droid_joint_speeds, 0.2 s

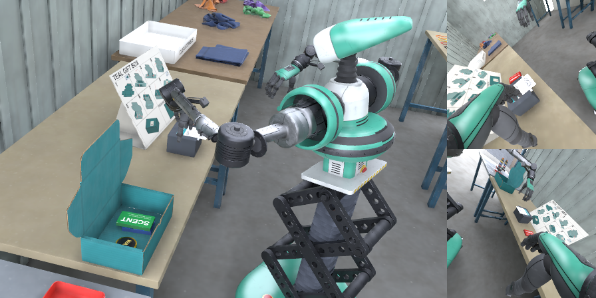R joints 78 85 -66 119 124 -59 -51, 422 -220 950, 4 17 -98, 26 95 18, 86, tips 15 -4 125, 21 97 126, 4 97 126, -12 98 121, -27 98 106. L joints 67 88 -54 107 118 -68 -50, 448 329 938, -1 -2 -100, -43 90 -1, 86, tips 15 4 124, 21 -98 126, 4 -97 125, -12 -98 122, -28 -97 106. Torso joints 205. Base. Camera -493 1342 1683, 52 -69 -50, -75 -65 12

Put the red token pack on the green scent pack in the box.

[0.00, 0.00, 0.00, 0.00, 0.00, 0.00, 0.00, 0.10, 0.000, 0.000, 0.000, 0.000, 0.000, 0.000, 0.000, 0.000, 0.000, 0.000, 0.000, 0.000, 0.000, 0.000, 0.000, 0.13, -0.75, 0.06, -0.11, -0.54, -0.11, 0.51, 0.11, 0.000, 0.000, 0.000, 0.000, 0.000, 0.000, 0.000, 0.000, 0.000, 0.000, 0.000, 0.000, 0.000, 0.000, 0.000, 0.000, 0.000, 0.000, 0.00]
